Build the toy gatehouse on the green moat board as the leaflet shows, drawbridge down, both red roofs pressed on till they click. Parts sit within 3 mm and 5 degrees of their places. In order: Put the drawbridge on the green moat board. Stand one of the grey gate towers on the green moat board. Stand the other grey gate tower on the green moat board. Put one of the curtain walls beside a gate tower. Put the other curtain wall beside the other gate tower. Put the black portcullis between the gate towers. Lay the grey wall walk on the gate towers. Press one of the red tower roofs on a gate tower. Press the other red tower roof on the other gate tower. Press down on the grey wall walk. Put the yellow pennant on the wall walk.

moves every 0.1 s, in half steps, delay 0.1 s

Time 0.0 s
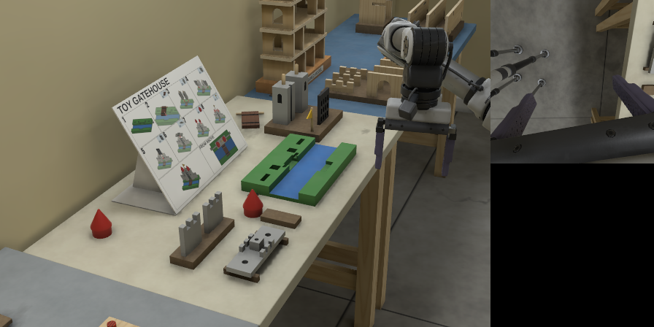C526 R572644526496600493403498524110e584609617

hold
R500494500
R500480500e500482500
R500464500e500464500
R500454500e500454500
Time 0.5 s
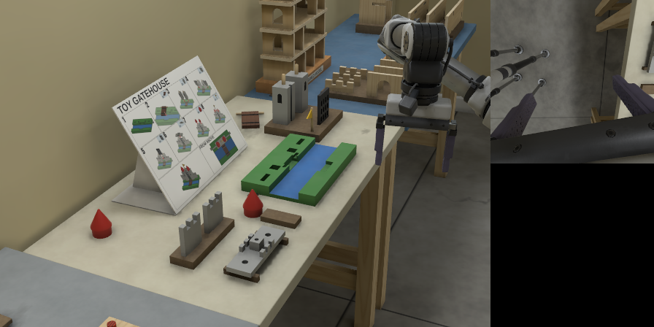C526 R572641526496600493403498524110e584608617

R500452500e500454500
R500454500e500456500
R500466500e500462502
R500482500e500476502
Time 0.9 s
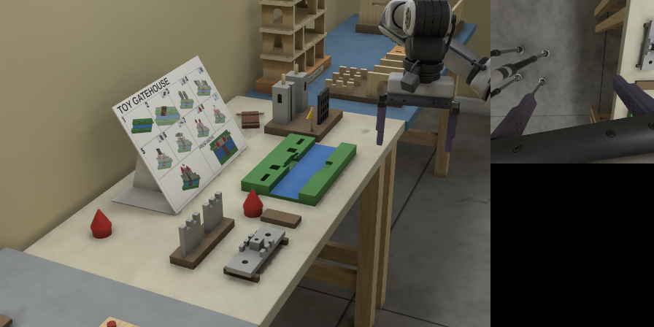C526 R572632526496600493403498525110e584598617

hold
hold
hold
hold
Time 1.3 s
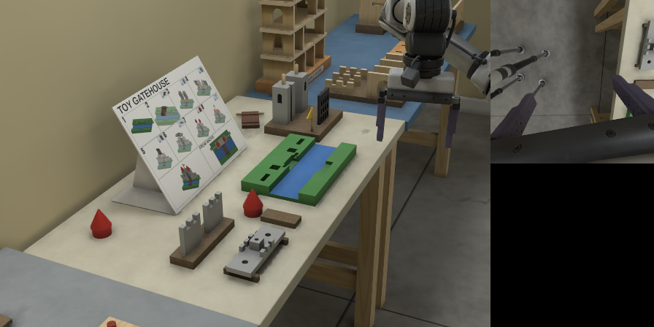C526 R572630526496600493403498525110e584595617

hold
B502498500
B506493500
B511486500
B515480500
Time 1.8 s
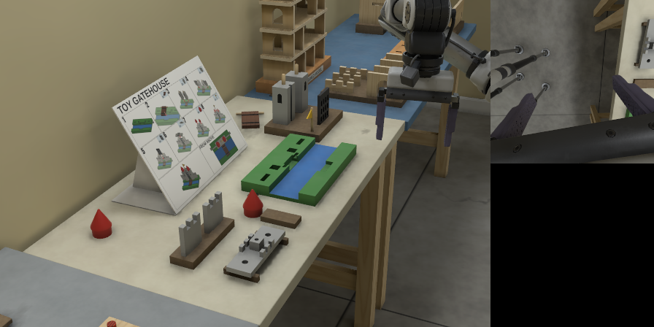C526 R572630528496600494403497524110e584595619

B520475501
B524470501
B527466501
B529463500
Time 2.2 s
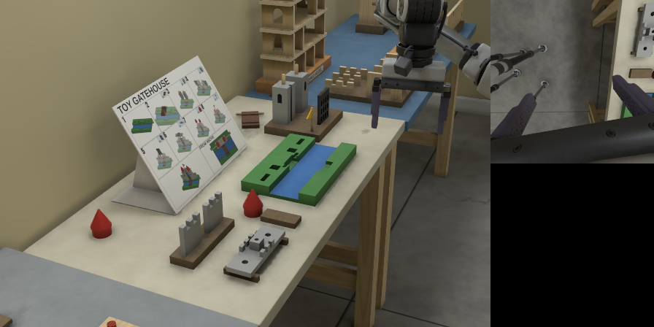C526 R572630543496600494403498524110e584595632

B531461500
B533459501
B533459501
B533459501
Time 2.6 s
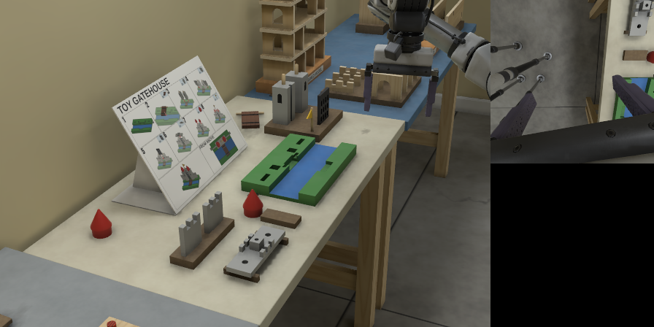C526 R571630565496600494403498524110e584595653

B531460500
B530462500
B527466500
B524470501
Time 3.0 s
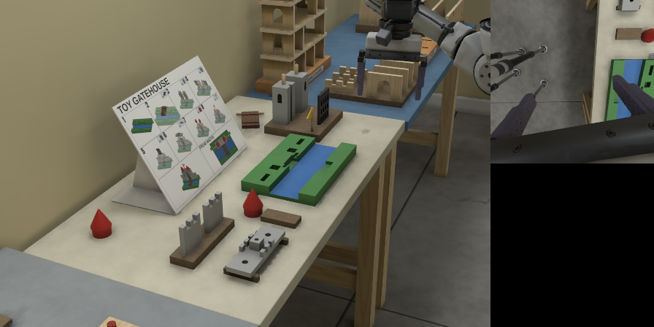C526 R571630587496600493403498524110e583595675

B520475501
B516480501
B512485500
B507491500
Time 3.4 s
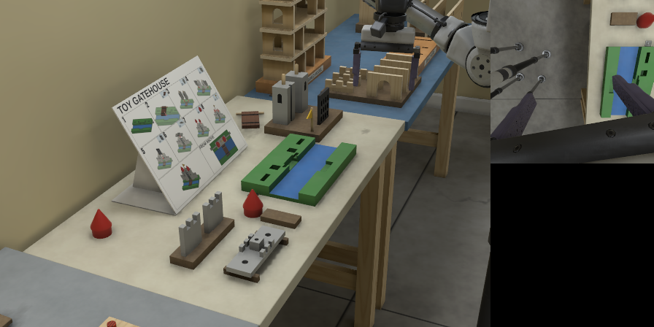C526 R571630599496600493403498524110e583595690

hold
hold
R492498511500500500468 B500500500
R479496534
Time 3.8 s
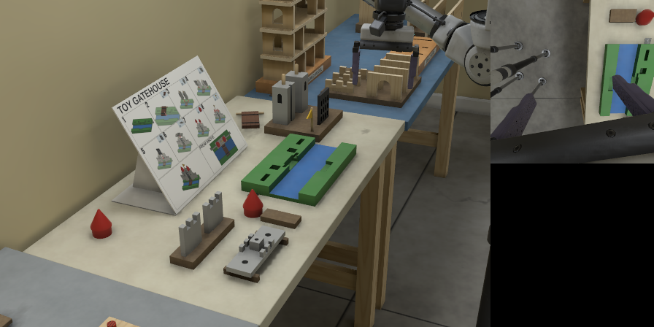C526 R571630601496600493403498524110e583595693

R464494558
R454494572e552506547
R448494583e564496549
R443494590e569488544
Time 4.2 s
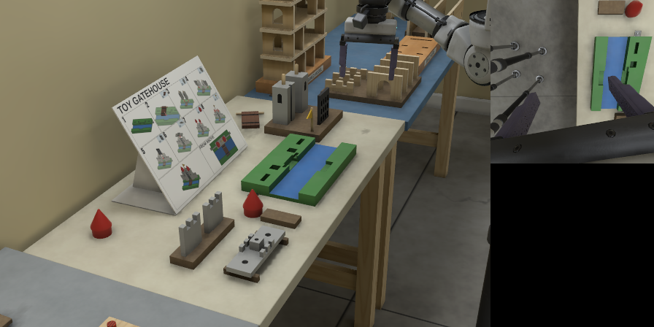C526 R564629612496600493403498524099e589598700

R441498594e558498536
R443500592500502500500e543512530
R448502583498512502500e546496523
R452502572498524502500e547482517
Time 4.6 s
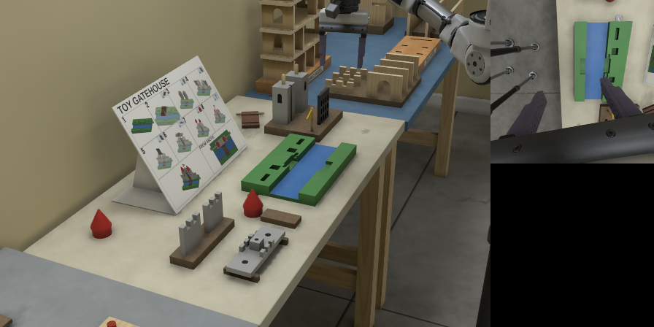C526 R550629635496600492403498525078e602598708

R462500558496532503500
R469502547494536503500
R470504545494538503500
R470504545494538503500
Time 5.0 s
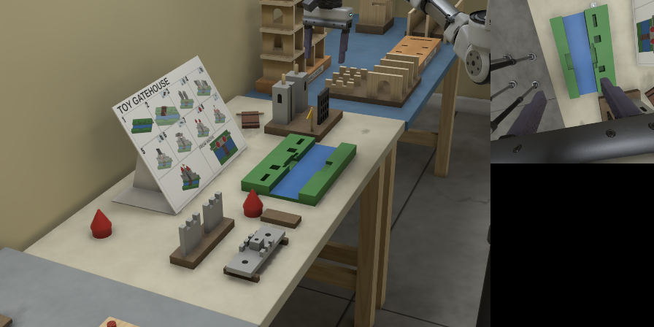C526 R542629647493599491412498548078e610597712

R470504543495538505500
R470504543495538505500
R470506545495538505500
R471506547497538505500e509514509
